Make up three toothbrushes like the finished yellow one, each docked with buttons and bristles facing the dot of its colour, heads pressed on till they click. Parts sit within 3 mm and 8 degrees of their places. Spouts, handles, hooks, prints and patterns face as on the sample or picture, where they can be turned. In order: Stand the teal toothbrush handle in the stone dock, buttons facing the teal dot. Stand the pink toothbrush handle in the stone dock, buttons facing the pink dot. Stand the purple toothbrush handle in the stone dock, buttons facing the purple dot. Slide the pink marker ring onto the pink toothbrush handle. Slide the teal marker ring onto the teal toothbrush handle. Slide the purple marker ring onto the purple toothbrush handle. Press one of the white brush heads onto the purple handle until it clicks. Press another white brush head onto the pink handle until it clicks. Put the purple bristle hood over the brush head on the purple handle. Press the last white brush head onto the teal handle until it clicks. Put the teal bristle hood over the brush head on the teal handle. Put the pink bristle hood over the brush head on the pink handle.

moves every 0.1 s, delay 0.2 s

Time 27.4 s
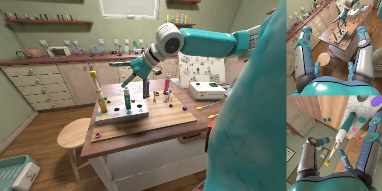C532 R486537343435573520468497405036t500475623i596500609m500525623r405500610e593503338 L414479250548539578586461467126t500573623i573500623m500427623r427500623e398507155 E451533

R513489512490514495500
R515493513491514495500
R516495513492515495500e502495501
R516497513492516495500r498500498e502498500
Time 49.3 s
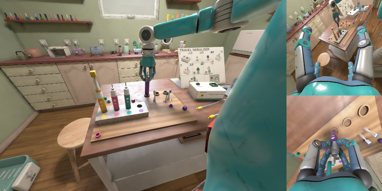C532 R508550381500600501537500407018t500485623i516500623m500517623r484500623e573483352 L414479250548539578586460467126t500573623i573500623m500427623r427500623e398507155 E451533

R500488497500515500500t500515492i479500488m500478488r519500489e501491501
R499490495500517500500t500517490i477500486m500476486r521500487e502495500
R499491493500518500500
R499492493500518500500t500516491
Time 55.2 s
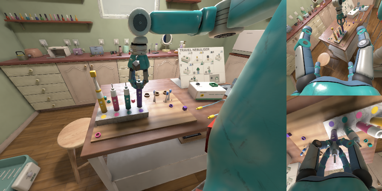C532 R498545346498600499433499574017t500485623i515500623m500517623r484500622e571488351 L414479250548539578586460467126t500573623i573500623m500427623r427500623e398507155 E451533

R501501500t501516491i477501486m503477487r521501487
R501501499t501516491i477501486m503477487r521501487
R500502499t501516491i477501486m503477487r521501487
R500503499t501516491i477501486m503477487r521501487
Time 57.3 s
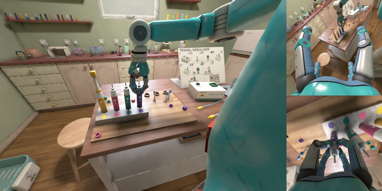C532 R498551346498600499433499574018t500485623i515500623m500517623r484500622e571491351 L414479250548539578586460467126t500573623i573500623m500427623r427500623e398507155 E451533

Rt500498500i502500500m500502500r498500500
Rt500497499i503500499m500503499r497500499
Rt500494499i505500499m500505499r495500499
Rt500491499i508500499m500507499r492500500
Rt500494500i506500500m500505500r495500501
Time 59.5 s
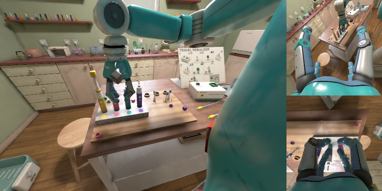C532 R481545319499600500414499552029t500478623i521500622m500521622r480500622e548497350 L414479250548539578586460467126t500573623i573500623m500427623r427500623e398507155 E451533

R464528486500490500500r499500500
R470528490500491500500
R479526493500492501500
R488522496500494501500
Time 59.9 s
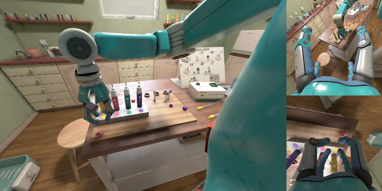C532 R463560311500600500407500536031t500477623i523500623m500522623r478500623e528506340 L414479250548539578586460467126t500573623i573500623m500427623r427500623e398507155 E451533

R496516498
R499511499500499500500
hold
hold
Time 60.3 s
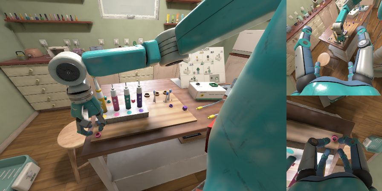C532 R458570309500600500404499528031t500477623i523500623m500522623r477500623e525509337 L414479250548539578586461467126t500573623i573500623m500427623r427500623e398507155 E451533

hold
hold
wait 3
R501504499500499500500
R501510498
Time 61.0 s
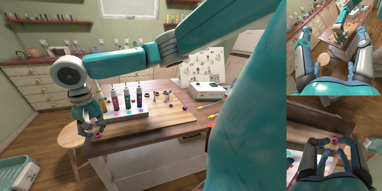C532 R458570309500600500404500528031t500477623i523500623m500522623r477500623e525509337 L414479250548539578586460467126t500573623i573500623m500427623r427500623e398507155 E451533

R500514498
R500515499
R500512499500501501500
R501508500500502501500t500504500i496500500m500495500r504500500
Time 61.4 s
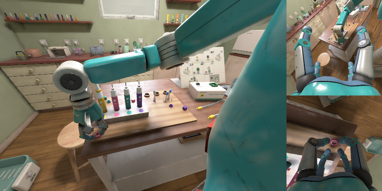C532 R458576309500600500404500527031t500477623i523500623m500522623r477500623e525512335 L414479250548539578586460467126t500573623i573500623m500427623r427500623e398507155 E451533

Rt500505500i495500500r505500500
Rt500505500i495500500m500494500
Rt500505500i494500500m500494500r505500500
R501499500500499500500t500505500i494500500m500494500r505500500
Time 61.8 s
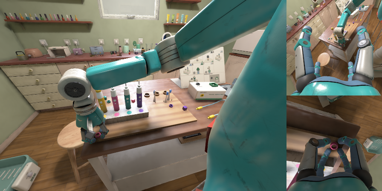C532 R458579309499600500404499529025t500481623i520500623m500519624r480500623e525513334 L414479250548539578586460467126t500573623i573500623m500427623r427500623e398507155 E451533

Rt500505500i494500500m500493499r505500500
R501500499500499499500t500505500i494500500m500493499r505500500
R501500499500499499500t500504498i493500497m500492496r506500497
Rt500510494i484500490m500483490r516500491
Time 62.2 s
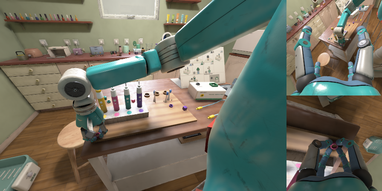C532 R458579309499600500404499528018t500485624i515500624m500517624r484500624e526513334 L414479250548539578586460467126t500573623i573500623m500427623r427500623e398507155 E451533

Rt500516489i476500483m500474483r524500484
Rt500518489i474500482m500474483r525500483
R501498500i475500484
R501492500
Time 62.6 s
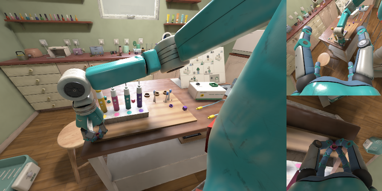C532 R458579309500600500404500527014t500487623i513500623m500514623r486500623e525513334 L414479250548539578586460467126t500573623i573500623m500427623r427500623e398507155 E451533

R500484500
R500473500r524500485e499487509
R502464500e500483511
R504456501e501481512
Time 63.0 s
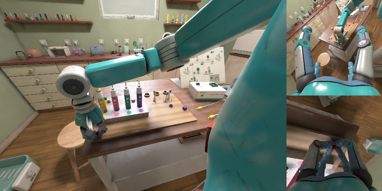C532 R458574309500600500404500527014t500487622i513500623m500514623r486500623e525510336 L414479250548539578586460467126t500573623i573500623m500427623r427500623e398507155 E451533

R507452504e504479514
R513452507
R518453510
R524459516
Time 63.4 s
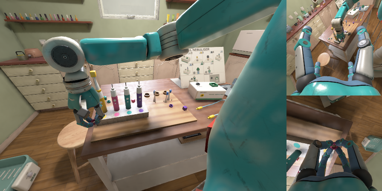C532 R460558310499600500404499527014t500487622i513500623m500514623r486500623e526503341 L414479250548539578586460467126t500573623i573500623m500427623r427500623e398507155 E451533

R527464522
R523466529
R515466534
R504468537
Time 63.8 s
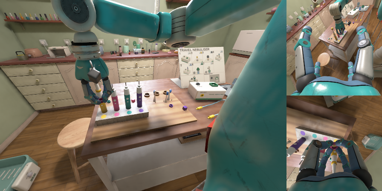C532 R471538319499600500404499527014t500487622i513500623m500514623r486500623e538491350 L414479250548539578586460467126t500573623i573500623m500427623r427500623e398507155 E451533

R496475538
R494497530
R496519521
R498527510
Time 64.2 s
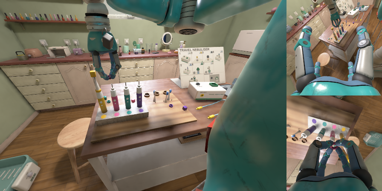C532 R472527333499600500404499527014t500487622i513500623m500514623r486500623e541485352 L414479250548539578586460467126t500573623i573500623m500427623r427500623e398507155 E451533

R500525503
R500518499
R500511499
R501504499
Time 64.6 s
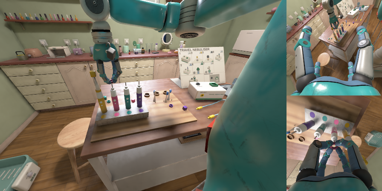C532 R471538339500600500404500527014t500487622i513500623m500514623r486500623e542490351 L414479250548539578586460467126t500573623i573500623m500427623r427500623e398507155 E451533

R501501499
hold
hold
hold
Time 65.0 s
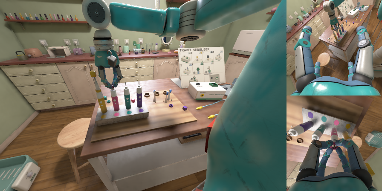C532 R471540339500600500404500527014t500487622i513500623m500514623r486500623e542490351 L414479250548539578586460467126t500573623i573500623m500427623r427500623e398507155 E451533

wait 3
R501499500500500501500
R501500500
hold
R501501499
hold
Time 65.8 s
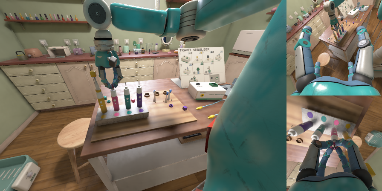C532 R471541339499600500404499527014t500487622i513500623m500514623r486500623e543491351 L414479250548539578586460467126t500573623i573500623m500427623r427500623e398507155 E451533

R500501499
hold
R501501500
R501503500
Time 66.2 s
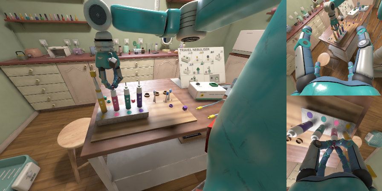C532 R471541339499600500404499527014t500487622i513500623m500514623r486500623e543491351 L414479250548539578586460467126t500573623i573500623m500427623r427500623e398507155 E451533

R501505500
R501504499
hold
hold
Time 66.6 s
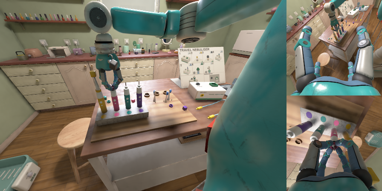C532 R471543339499600500404499527014t500487622i513500623m500514623r486500623e543492351 L414479250548539578586460467126t500573623i573500623m500427623r427500623e398507155 E451533

hold
R500501500t500521486i470499478m500470479r530499478
R500503500t500522485i469499476m500469477r531499477
R501505500i469499476r531499477
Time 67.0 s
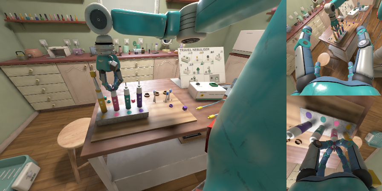C532 R471543339499600500404499527014t500487622i513500623m500514623r486500623e543492351 L414479250548539578586460467126t500573623i573500623m500427623r427500623e398507155 E451533

R501506500i469499476m500468477r531499477
R501508500
R501510500
hold
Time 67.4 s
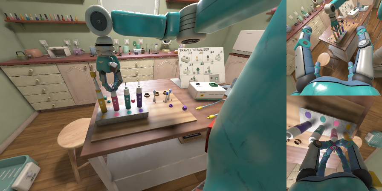C532 R470544339498600500404498527013t500487622i513500622m500514623r486500622e543492351 L414479250548539578586461467126t500573623i573500623m500427623r427500623e398507155 E451533

R500499501500500500500i469500477m500468476
R501499500
hold
hold
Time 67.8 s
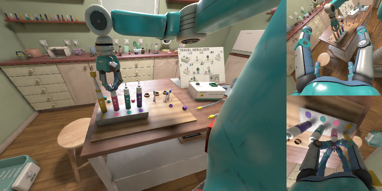C532 R470544339498600501404498527013t500487622i513500622m500514623r486500622e543492351 L414479250548539578586460467126t500573623i573500623m500427623r427500623e398507155 E451533

R501501500
hold
R500499500
hold
hold
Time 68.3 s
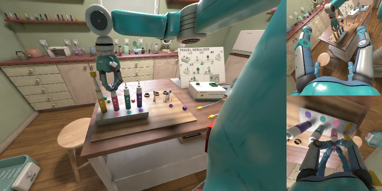C532 R470544339498600500404498527013t500487622i513500622m500514623r486500622e543492351 L414479250548539578586460467126t500573623i573500623m500427623r427500623e398507155 E451533

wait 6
Rt500513492i479500487m500479487r520500488
Rt500502499i496500499m500496499r504500499
Rt500499500i501500500m500501500r499500500
Rt500498500i502500500m500502500r498500500
R501499500t500497499i503500499m500503499r497500499
Rt500496500i505500500m500505500r496500500
Rt500495500i506500500m500505500r495500500
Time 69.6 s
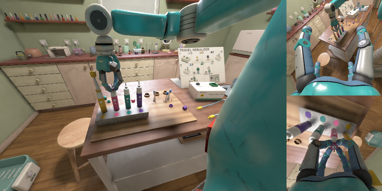C532 R470544339498600500404498527018t500485623i515500623m500516623r484500623e543492351 L414479250548539578586461467126t500573623i573500623m500427623r427500623e398507155 E451533

Rt500496501r497500501
R500496499
R501491499i501500500
R501483500499500499500
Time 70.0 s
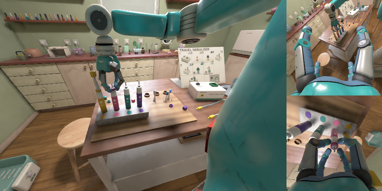C532 R471544339498600500404498527027t500480622i520500623m500521623r480500623e543492351 L414479250548539578586460467126t500573623i573500623m500427623r427500623e398507155 E451533

R501473503499499499500
R500472512500496500500
R500486528500493500500
R497502540500492500500t500498500i501500500m500501500r498500500
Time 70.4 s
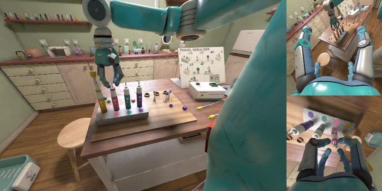C532 R471535340499600500403499526029t500479623i521500623m500522623r479500623e543487352 L414479250548539578586460467126t500573623i573500623m500427623r427500623e398507155 E451533

R488513542500492500500
R478519536500491500500
R468522525500491500500
R466526515501491500500
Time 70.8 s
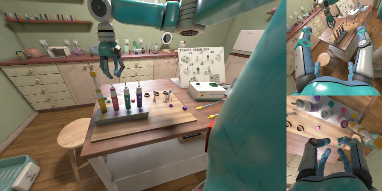C532 R467538357499600499401500514031t500477623i522500623m500522623r478500623e538487351 L414479250548539578586461467126t500573623i573500623m500427623r427500623e398507155 E451533

R473536508501491500500
R483542503501492500500
R492542500501492500500
R496537500500493500500
